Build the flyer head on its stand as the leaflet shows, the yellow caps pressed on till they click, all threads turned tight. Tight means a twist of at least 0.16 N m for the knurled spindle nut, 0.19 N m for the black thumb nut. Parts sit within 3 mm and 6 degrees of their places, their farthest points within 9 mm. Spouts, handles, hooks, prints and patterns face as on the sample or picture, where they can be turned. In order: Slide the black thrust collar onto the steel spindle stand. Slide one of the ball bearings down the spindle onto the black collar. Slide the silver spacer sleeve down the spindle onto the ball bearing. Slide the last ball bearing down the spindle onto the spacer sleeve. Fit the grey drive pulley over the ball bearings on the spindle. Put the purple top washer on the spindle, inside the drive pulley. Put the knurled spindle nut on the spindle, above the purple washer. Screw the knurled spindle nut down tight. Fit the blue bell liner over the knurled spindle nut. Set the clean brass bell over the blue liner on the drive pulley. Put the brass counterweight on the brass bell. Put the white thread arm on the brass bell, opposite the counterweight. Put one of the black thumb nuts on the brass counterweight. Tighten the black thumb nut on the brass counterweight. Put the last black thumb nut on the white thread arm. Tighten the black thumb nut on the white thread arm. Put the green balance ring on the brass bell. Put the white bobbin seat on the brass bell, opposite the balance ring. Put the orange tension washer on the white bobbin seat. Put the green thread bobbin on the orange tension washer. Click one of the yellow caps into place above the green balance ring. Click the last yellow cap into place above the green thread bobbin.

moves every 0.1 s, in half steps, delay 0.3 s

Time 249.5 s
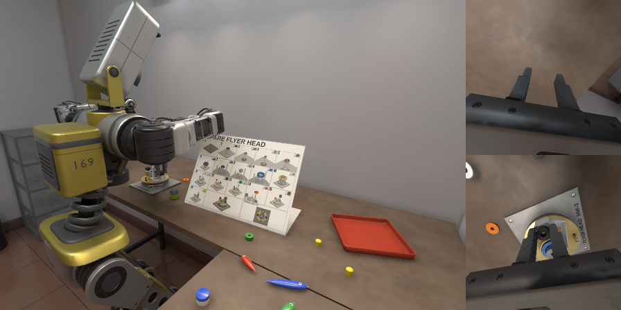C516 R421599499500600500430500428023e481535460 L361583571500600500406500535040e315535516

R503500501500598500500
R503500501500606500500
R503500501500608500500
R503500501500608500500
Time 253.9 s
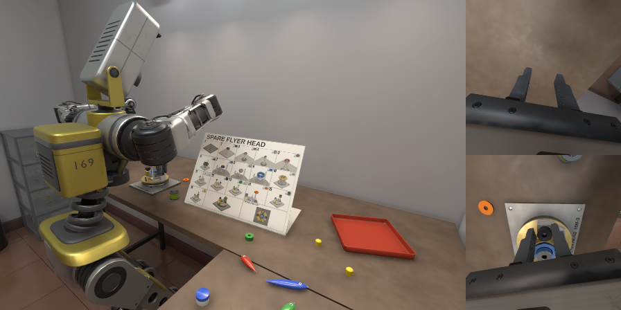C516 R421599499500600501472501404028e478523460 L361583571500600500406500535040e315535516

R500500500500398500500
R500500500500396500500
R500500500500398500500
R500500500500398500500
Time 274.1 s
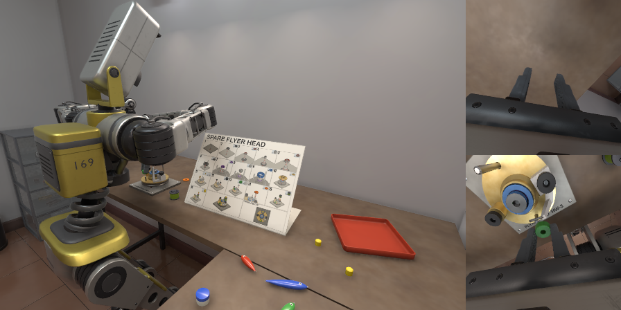C516 R404596494486598489558500419025e473531463 L361583571500600500406500535040e315536516

R500522500
R500524500
R500524500
R500520500
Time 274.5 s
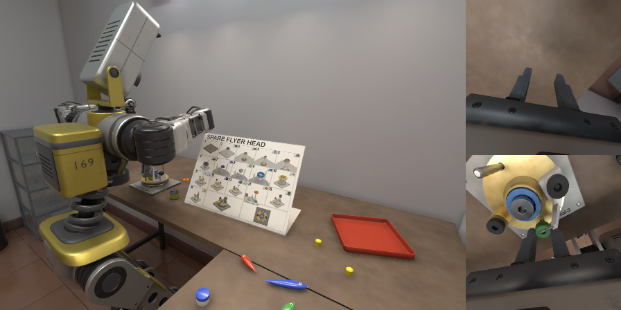C516 R403601496485598490558500419025e472534464 L361583571500600500406500535040e315536516

R500512500
hold
hold
R500500500
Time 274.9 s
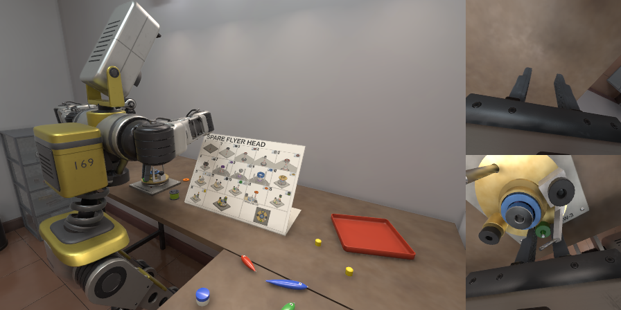C516 R403605496485598489558500419025e471536464 L361583571500600500406500535040e315536516

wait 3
R500500500500500500510
R500500500500500500507
hold
hold
L500500500500500500503
R500492500 L508502493500504500500
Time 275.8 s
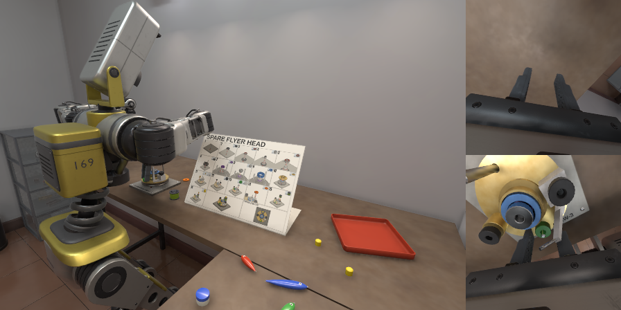C516 R403605496485598490558500419032e471536464 L361583571500600500406500535040e315536516

R500478500 L520504485500508500500
R504454494 L537506473502514499500
R510430486 L555510462504522499500
R523428463500498500500 L570512451504528499500
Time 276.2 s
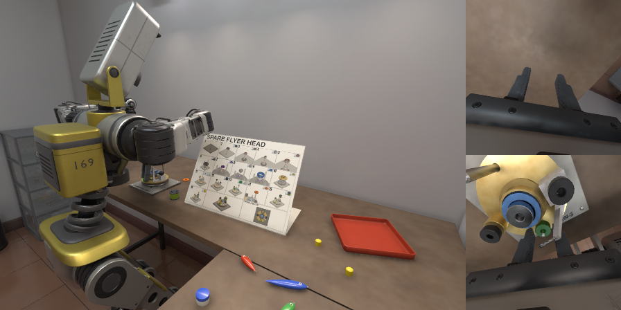C516 R403603496485598490558500419032e471535464 L363583570500600500407500538043e315536516

R538438437 L580514443503532497500
R555456425498496501500 L585514440503534497500
R566470421 L585514440503534497500
R576484424 L585516440501534497500
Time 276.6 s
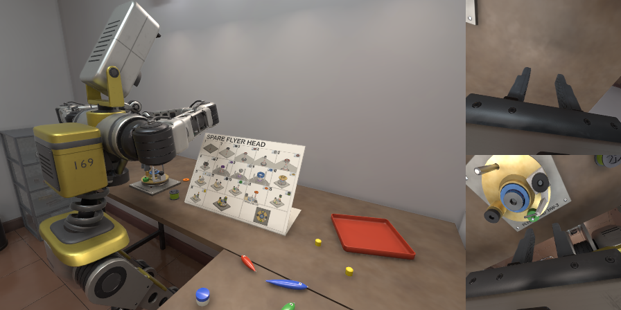C516 R408588488486598490559500419032e480526460 L377586560501600503417499555043e317536518

R583494428500498500500 L587514439501534496500e541490528
R587500433 L586514437503534495500
R590506434 L585514438503534497500
R591510438497498499500 L585516438501532497500
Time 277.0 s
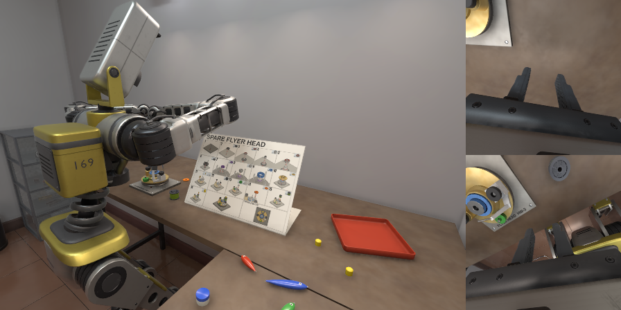C516 R424584471485598490561501420032e498522448 L396589546504600504434500575043e325535524

R591510440 L585514440501532496500
R591512438 L585514440501534496500e573492528
R591512438 L585514440501534496500
R590510440 L585514440503534495500
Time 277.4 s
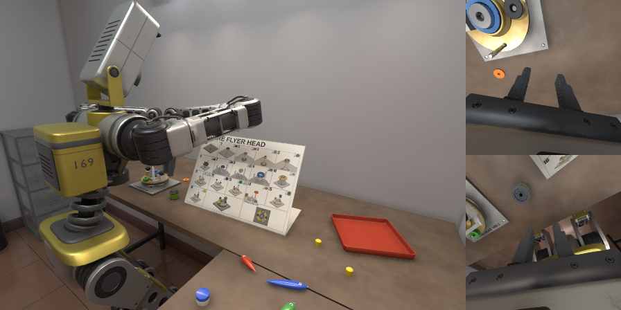C516 R444585457486598489561500421032e515524429 L415592533508600505455499589043e339534531

R590510440 L585516438501534496500
R590512440500498500500 L586514437500534494500
R591510440 L586514437500534494500
R591510440 L585514438501534496500
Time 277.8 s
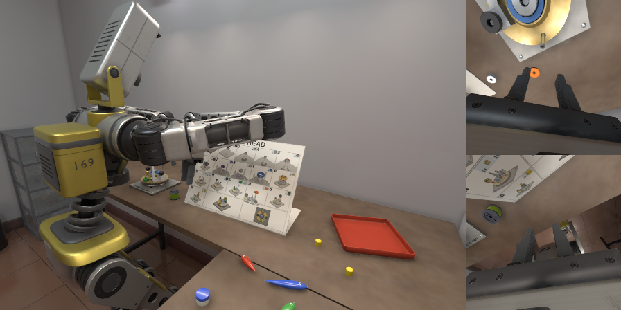C516 R464588444486598489561500421032e526528402 L434596519512599503480499598043e358534535

R590510440 L583514440501532496500
R590510440 L576520445499530496500e582510487
R592510441499498498500 L564526453499526496500e568510483
R591510440 L538528470499516496500
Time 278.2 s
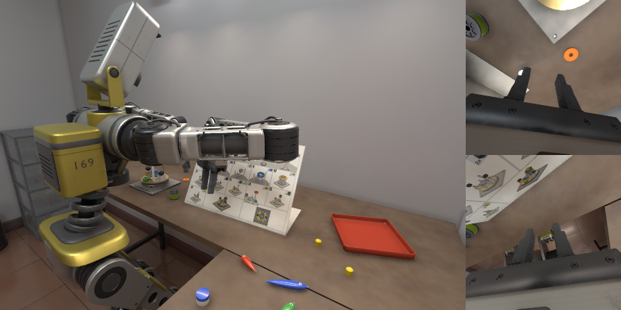C516 R484590430485598489562501422032e524534372 L453599505515599500505499600043e379537535

R591510440 L515526489
R590510442 L504516499
R590510442
R592510441 L498502501
